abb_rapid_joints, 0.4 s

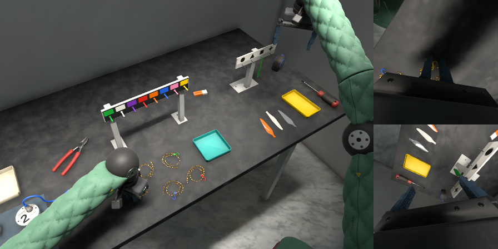R joints 135 -8 -133 29 151 -110 30, 872 75 279, 0 0 -100, 0 100 0, 110. L joints 61 129 -23 142 -46 101 -159, 244 477 13, 0 3 -100, 12 99 3, 18. Torso joints 176. Camera -78 190 845, 62 19 -76, 29 -96 0
T_ROB_R: MoveAbsJ [135.2,-7.7,-132.7,28.8,151.1,-110.4,30.0], vmax, fine, tool0;
T_ROB_R: g_MoveTo 110.0;
T_ROB_L: MoveAbsJ [61.5,129.0,-23.0,142.1,-45.9,100.6,-159.3], vmax, fine, tool0;
T_ROB_L: g_MoveTo 17.5;
Set_torso [175.6];

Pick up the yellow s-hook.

T_ROB_R: MoveAbsJ [135.3,-7.7,-132.7,28.9,151.1,-110.4,30.0], vmax, fine, tool0;
T_ROB_L: MoveAbsJ [61.7,129.1,-23.2,142.1,-46.0,100.3,-159.0], vmax, fine, tool0;
T_ROB_L: g_MoveTo 12.0;
